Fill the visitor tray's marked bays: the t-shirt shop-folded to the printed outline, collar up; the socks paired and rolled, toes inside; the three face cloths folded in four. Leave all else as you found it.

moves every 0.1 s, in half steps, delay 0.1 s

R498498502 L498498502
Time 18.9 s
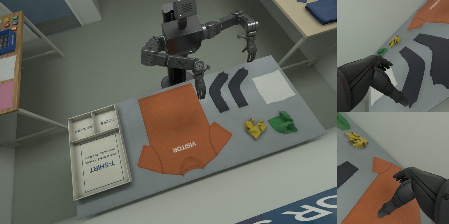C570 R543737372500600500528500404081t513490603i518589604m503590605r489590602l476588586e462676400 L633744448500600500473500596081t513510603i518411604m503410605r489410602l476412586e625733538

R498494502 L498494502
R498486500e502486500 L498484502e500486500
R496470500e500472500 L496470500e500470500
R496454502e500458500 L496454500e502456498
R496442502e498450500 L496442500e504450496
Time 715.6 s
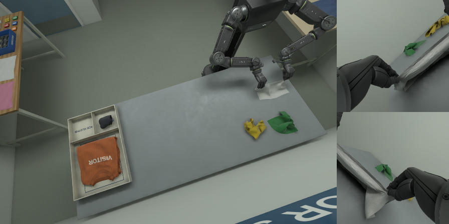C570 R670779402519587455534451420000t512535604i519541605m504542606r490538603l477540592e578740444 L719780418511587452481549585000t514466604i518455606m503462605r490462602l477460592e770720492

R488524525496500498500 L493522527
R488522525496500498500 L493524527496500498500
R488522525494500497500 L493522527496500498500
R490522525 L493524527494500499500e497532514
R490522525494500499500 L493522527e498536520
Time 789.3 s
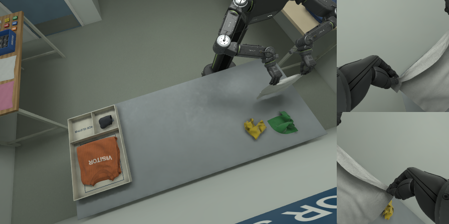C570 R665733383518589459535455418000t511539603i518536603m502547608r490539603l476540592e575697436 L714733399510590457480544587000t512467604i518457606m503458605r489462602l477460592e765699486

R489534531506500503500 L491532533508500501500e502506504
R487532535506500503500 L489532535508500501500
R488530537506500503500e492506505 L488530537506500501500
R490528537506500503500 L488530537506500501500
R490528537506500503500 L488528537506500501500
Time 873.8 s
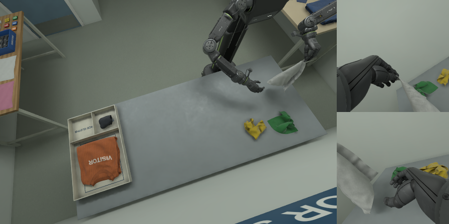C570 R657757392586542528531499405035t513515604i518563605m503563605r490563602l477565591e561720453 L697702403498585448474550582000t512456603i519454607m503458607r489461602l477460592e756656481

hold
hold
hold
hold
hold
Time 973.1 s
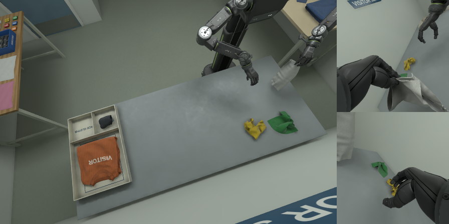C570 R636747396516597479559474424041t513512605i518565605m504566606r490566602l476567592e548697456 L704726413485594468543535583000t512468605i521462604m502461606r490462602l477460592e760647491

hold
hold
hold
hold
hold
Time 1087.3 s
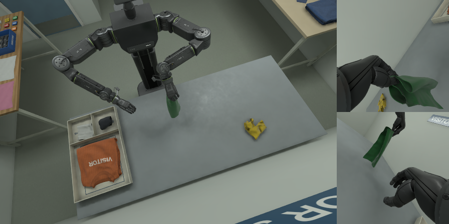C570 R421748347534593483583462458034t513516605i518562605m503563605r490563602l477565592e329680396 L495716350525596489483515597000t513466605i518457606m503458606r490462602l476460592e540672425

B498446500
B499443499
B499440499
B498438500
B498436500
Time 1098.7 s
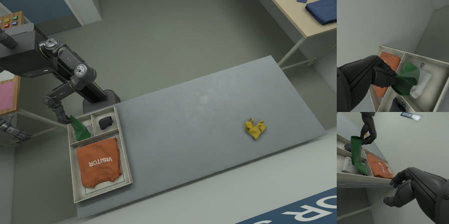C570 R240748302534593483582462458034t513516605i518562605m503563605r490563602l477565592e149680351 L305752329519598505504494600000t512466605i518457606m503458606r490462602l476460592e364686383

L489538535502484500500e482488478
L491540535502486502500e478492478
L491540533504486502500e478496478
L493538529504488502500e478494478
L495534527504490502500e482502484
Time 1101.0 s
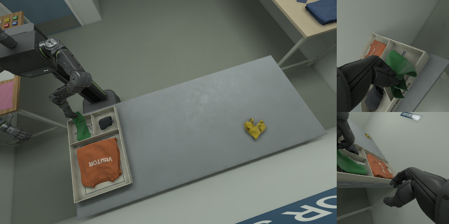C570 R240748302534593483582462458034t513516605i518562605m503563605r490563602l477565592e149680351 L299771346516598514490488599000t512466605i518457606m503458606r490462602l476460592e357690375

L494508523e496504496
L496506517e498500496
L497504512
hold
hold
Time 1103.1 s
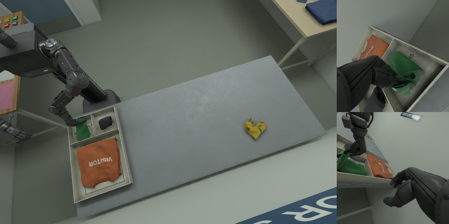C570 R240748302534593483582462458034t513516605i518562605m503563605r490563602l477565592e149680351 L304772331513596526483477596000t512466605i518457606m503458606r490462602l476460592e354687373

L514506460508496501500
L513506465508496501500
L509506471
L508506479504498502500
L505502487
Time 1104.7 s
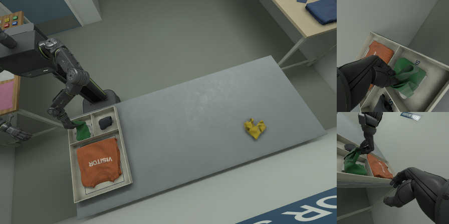C570 R240748302534593483582462458034t513516605i518562605m503563605r490563602l477565592e149680351 L306763325509597522492479597000t512466605i518457606m503458606r490462602l476460592e357682376

L507428489493518507500
L511430485495516507500e518464522
L512432481495516507500e514462521
L514436477495514507500
L515440468495514507500
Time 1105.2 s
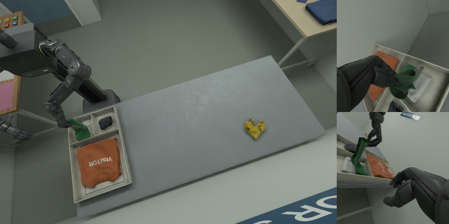C570 R240748302534593483582462458034t513516605i518562605m503563605r490563602l477565592e149680351 L307748322507599515506484599000t512466605i518457606m503458606r490462602l476460592e363674382

L516442462495514507500
L518442458495516507500
L516442460495514507500
L517440466497510506500
L513436473498506504500
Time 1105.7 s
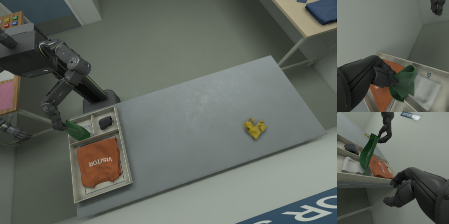C570 R240748302534593483582462458034t513516605i518562605m503563605r490563602l477565592e149680351 L311735313504599511518489598000t512466605i518457606m503458606r490462602l476460592e364670384

L512438481
L509442485e492474499
L507450489
L503460494
L502476498
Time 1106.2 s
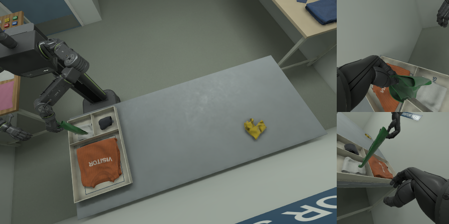C570 R240748302534593483582462458034t513516605i518562605m503563605r490563602l477565592e149680351 L313723308502599510521489597000t512466605i518457606m503458606r490462602l476460592e364665385

hold
L502496502
hold
hold
hold
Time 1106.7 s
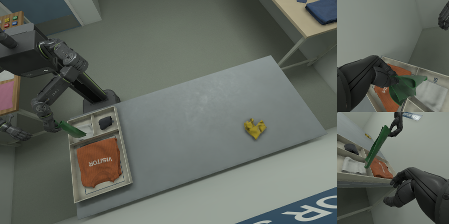C570 R240748302534593483582462458034t513516605i518562605m503563605r490563602l477565592e149680351 L313720307502599510521490597000t512466605i518457606m503458606r490462602l476460592e363664385

hold
hold
hold
hold
hold
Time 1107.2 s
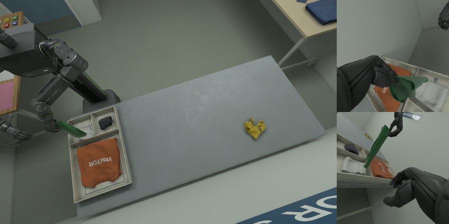C570 R240748302534593483582462458034t513516605i518562605m503563605r490563602l477565592e149680351 L313720307502599510521490597000t512466605i518457606m503458606r490462602l476460592e363664385

hold
hold
hold
hold
hold
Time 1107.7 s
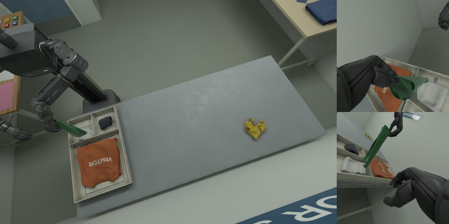C570 R240748302534593483582462458034t513516605i518562605m503563605r490563602l477565592e149680351 L313720307502599510521490597000t512466605i518457606m503458606r490462602l476460592e363664385

hold
hold
hold
hold
hold
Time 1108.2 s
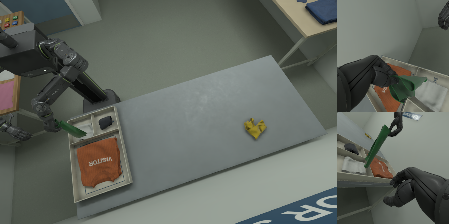C570 R240748302534593483582462458034t513516605i518562605m503563605r490563602l477565592e149680351 L313720307502599510521490597000t512466605i518457606m503458606r490462602l476460592e363664385

hold
hold
hold
hold
hold
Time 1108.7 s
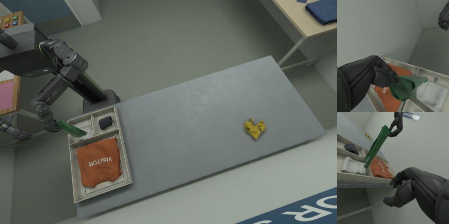C570 R240748302534593483582462458034t513516605i518562605m503563605r490563602l477565592e149680351 L313720307502599510521490597000t512466605i518457606m503458606r490462602l476460592e363664385

hold
hold
hold
hold
hold
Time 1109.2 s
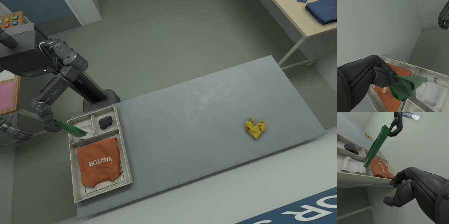C570 R240748302534593483582462458034t513516605i518562605m503563605r490563602l477565592e149680351 L313720307502599510521490597000t512466605i518457606m503458606r490462602l476460592e363664385

hold
Lm500496500r500496500l499497500
hold
hold
Lm500496500r501496500l500497500
Lm500496500r501496500l500497500
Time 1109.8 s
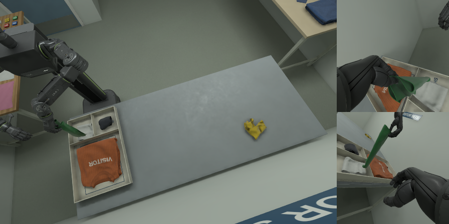C570 R240748302534593483582462458034t513516605i518562605m503563605r490563602l477565592e149680351 L313720307502599510521490597000t511465605i518457606m503453607r490458602l475457592e363664385

Lm500496500l500497500
Lm500498499r500496500l500496500
Lr500496500l500496500
Ll499495500
Lr500496500l499495501
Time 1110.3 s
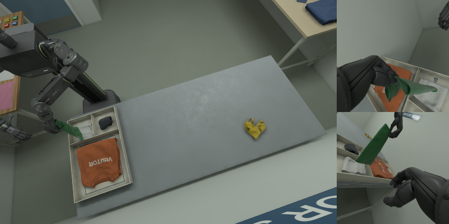C570 R240748302534593483582462458034t513516605i518562605m503563605r490563602l477565592e149680351 L313720307502599510521490597000t509463604i518457606m503449606r490452602l476452592e363664385

Ll499494501
Lr499497499l500494501
Lr499496500l500495500
Lr499496500l501496500
Lr500495500l501496499
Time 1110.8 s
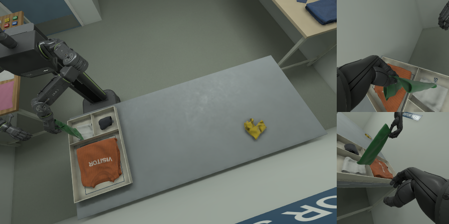C570 R240748302534593483582462458034t513516605i518562605m503563605r490563602l477565592e149680351 L313720307502599510521490597000t509463604i518457606m503449606r490447602l475443593e363664385

Lr500497500l501495499
Ll501495499
Ll501495500
hold
hold
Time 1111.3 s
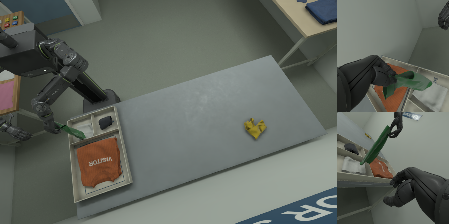C570 R240748302534593483582462458034t513516605i518562605m503563605r490563602l477565592e149680351 L313720307502599510521490597000t509463604i518457606m503449606r490443602l476437592e363664385

hold
hold
hold
hold
hold
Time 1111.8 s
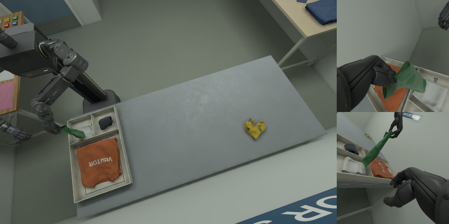C570 R240748302534593483582462458034t513516605i518562605m503563605r490563602l477565592e149680351 L313720307502599510521490597000t509463604i518457606m503449606r490443602l477435592e363664385

hold
hold
hold
hold
hold
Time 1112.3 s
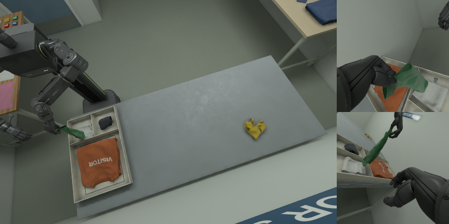C570 R240748302534593483582462458034t513516605i518562605m503563605r490563602l477565592e149680351 L313720307502599510521490597000t509463604i518457606m503449606r490443602l477435592e363664385

hold
hold
hold
hold
hold
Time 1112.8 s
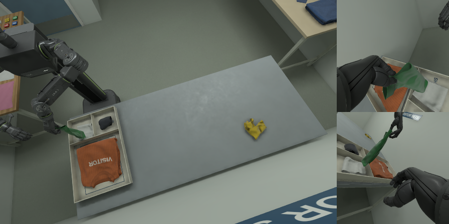C570 R240748302534593483582462458034t513516605i518562605m503563605r490563602l477565592e149680351 L313720307502599510521490597000t509463604i518457606m503449606r490443602l477435592e363664385

hold
hold
L500500502500496500500
L500500502498492498500
L500500500498486498500
L500500500498480498500
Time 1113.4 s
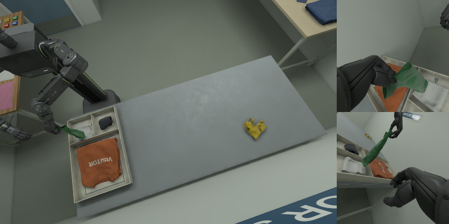C570 R240748302534593483582462458034t513516605i518562605m503563605r490563602l477565592e149680351 L313720307502599510518490598000t509463604i518457606m503449606r490443602l477435592e363664385

L500502498498476498500
L502502498498474498500
L502502498498472498500
L502502498496472498500
L502502498496472498500
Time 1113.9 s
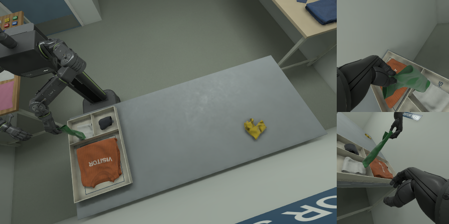C570 R240748302534593483582462458034t513516605i518562605m503563605r490563602l477565592e149680351 L313720306502600509501491600000t508463604i518457606m503449606r490443602l477435592e361663384

L500502498496472498500
L502502498498472498500e483490486
L500502498498474498500
L502502498498474498500
L502502498498476498500
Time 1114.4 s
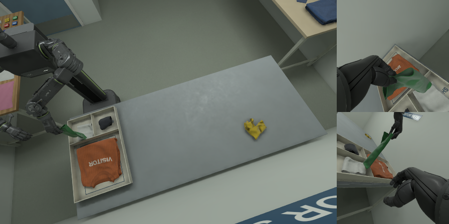C570 R240748302534593483582462458034t513516605i518562605m503563605r490563602l477565592e149680351 L314721305501600507480493598000t508463604i518457606m503449606r490443602l477435592e359661381

L502500500498480498500
L500500500498486498500
hold
L500500502500496500500
L502500502500498500500
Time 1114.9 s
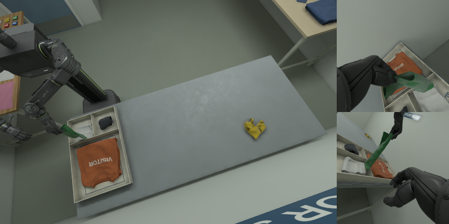C570 R240748302534593483582462458034t513516605i518562605m503563605r490563602l477565592e149680351 L314722304502600506467495594000t508462604i518457606m503449606r490443602l477435592e356661379

hold
hold
L500498504
hold
hold
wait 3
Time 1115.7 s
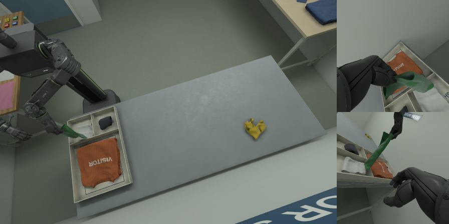C570 R240748302534593483582462458034t513516605i518562605m503563605r490563602l477565592e149680351 L314722304502600506466495594000t508462604i518457606m503449606r490443602l477435592e356661379

hold
L500500502
L502508504
L502518504
L504532504
L505540506
L501546514500504500500
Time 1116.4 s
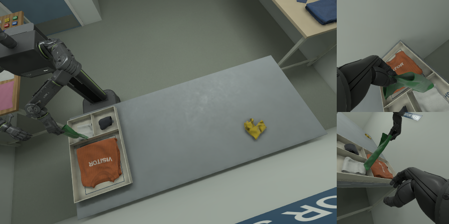C570 R240748302534593483582462458034t513516605i518562605m503563605r490563602l477565592e149680351 L314725304501600506466495594000t508462604i518457606m503449606r490443602l477435592e356662379

L498546524e506514501
L492542539500506498500
L489534547
L485530552502504496500
L485530552502504498500
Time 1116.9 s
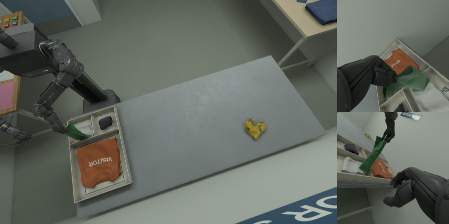C570 R240748302534593483582462458034t513516605i518562605m503563605r490563602l477565592e149680351 L313734309503600506469495595000t508462604i518457606m503449606r490443602l477435592e358665379

L485532550502506498500
L485536550502506498500
L487538548502506498500
L487538548502504498500
L486540546502504498500e497514494
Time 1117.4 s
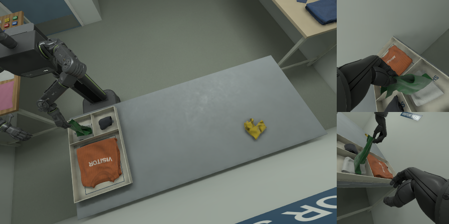C570 R240748302534593483582462458034t513516605i518562605m503563605r490563602l477565592e149680351 L310742320505600507472495596000t508462604i518457606m503449606r490443602l477435592e360668380

L486542544502506498500
L488542541502506500500
L488542541504506500500
L490544541504506500500
L490546539504506498500
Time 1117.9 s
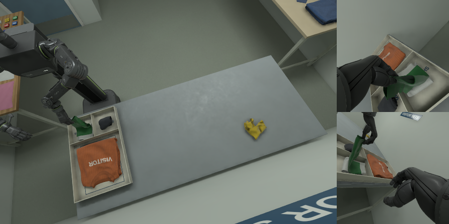C570 R240748302534593483582462458034t513516605i518562605m503563605r490563602l477565592e149680351 L307751329506599508476494597000t508462604i518457606m503449606r490443602l477435592e360673379

L490546537504506500500
L489546535504506500500
L489544533504506500500e493522491
L491542531504506500500
L492534525
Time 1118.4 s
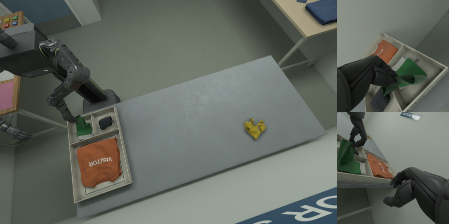C570 R240748302534593483582462458034t513516605i518562605m503563605r490563602l477565592e149680351 L304761337508599511481491598000t508462604i518457606m503449606r490443602l477435592e359679378

L496526518502504500500
L499516512
hold
hold
hold
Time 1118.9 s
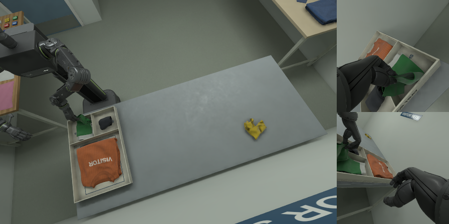C570 R240748302534593483582462458034t513516605i518562605m503563605r490563602l477565592e149680351 L303767340508599512483490598000t508462604i518457606m503449606r490443602l477435592e359682377

hold
hold
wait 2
L502498496502498500500
L505496487504496500500
L508496475506494501500
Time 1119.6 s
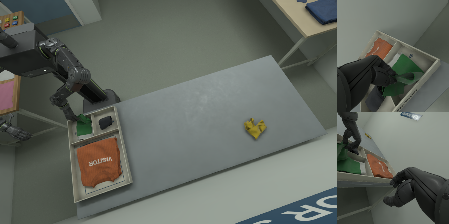C570 R240748302534593483582462458034t513516605i518562605m503563605r490563602l477565592e149680351 L303767340508599513483489598000t508462604i518457606m503449606r490443602l477435592e359682377

L511496469508494501500
L512502463510494501500
L514506458512494501500
L514514456514496501500e478498482
L516518458514496501500
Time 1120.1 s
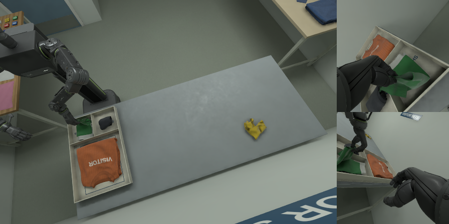C570 R240748302534593483582462458034t513516605i518562605m503563605r490563602l477565592e149680351 L306767332507598521478481596000t508462604i518457606m503449606r490443602l477435592e357681375

L514522460512496501500
L512524463512496501500
L513526467512498501500
L511526471510498501500
L510524477508498501500
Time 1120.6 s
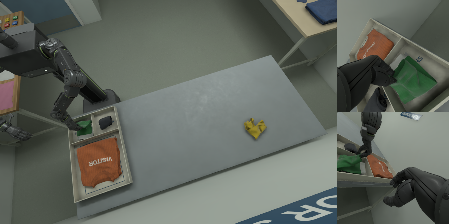C570 R240748302534593483582462458034t513516605i518562605m503563605r490563602l477565592e149680351 L308773324506595531476471593000t508462604i518457606m503449606r490443602l477435592e352683371

L506518483
L503510492504500500500
hold
L500500500500500500500
hold
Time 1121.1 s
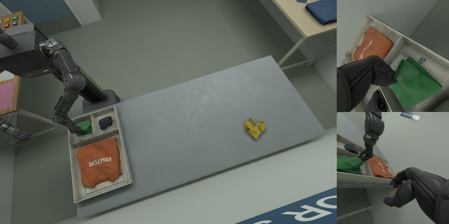C570 R240748302534593483582462458034t513516605i518562605m503563605r490563602l477565592e149680351 L309776320505594535476467591000t508462604i518457606m503449606r490443602l477435592e350686370

hold
hold
L504510496502500500500
L505520487504500502500
L504528482506500501500
L504530482506500501500
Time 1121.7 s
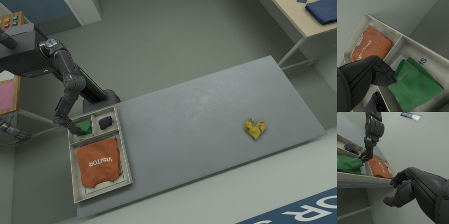C570 R240748302534593483582462458034t513516605i518562605m503563605r490563602l477565592e149680351 L310778319505593536476466591000t508462604i518457606m503449606r490443602l477435592e349687369

L502530482506500501500
L502528484506500503500e477522490
L501520490
hold
L502502502500500500500
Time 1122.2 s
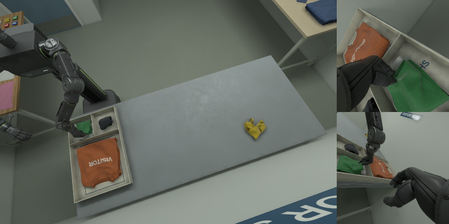C570 R240748302534593483582462458034t513516605i518562605m503563605r490563602l477565592e149680351 L310784315503591541477461589000t508462604i518457606m503449606r490443602l477435592e345692367

hold
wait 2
Lt506498499i500503498m500506499r500508501l500511500
Lt506513500i500489498m500501499r500505500
Lt507521500i499482497m501494499r500498500l500503500
Lt507526498i499475496m501488499r500491499l501494499
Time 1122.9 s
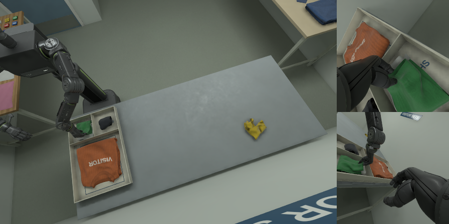C570 R240748302534593483582462458034t513516605i518562605m503563605r490563602l477565592e149680351 L310784315503591541477461589003t511467604i518453605m503451605r490448602l476445592e344693367

Lt501515500i499486500
Lt498504500i500497502m500494500r500495500
Lt497497502i500504503
Lt498496501
hold
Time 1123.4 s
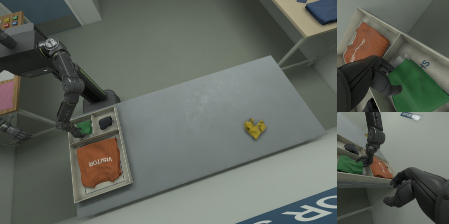C570 R240748302534593483582462458034t513516605i518562605m503563605r490563602l477565592e149680351 L310784315503591541477461589034t513485604i517437605m504439605r489439602l477437591e344693367

hold
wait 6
L503490494494500499500
L507480485488500499500
L511462485480500498500
L511444489474502501500
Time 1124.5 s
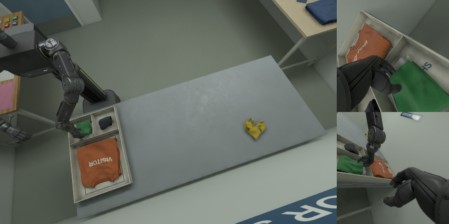C570 R240748302534593483582462458034t513516605i518562605m503563605r490563602l477565592e149680351 L311782313504593537476465591031t512482605i517439605m504439605r489439602l477437591e345692367

L512430497468504501500
L514422501464508504500e551452531
L517420506464510504500e552456537
L521420508464510502500e552462543
L523420510464510502500e555468551
